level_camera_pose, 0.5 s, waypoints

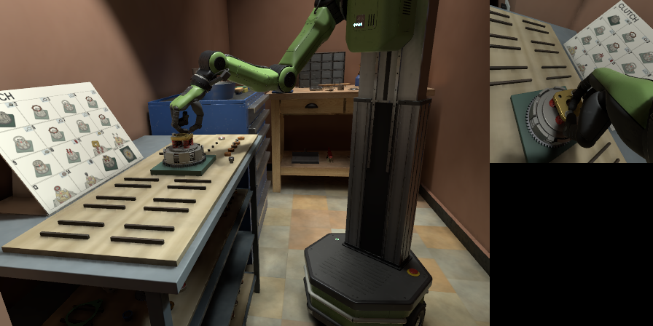R -176 189 884, 0 100 0, -86 0 -51, 0, tips 17 34 107, 20 54 109, 6 45 70, -10 42 62. Base. Camera 1121, -1 31 95, 100 5 0
R456547471500600500414500449000t500500500i500500500m500500500r500500500 B500500500

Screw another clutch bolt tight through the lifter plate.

R456547471501600500414500449005t499498499i501505499
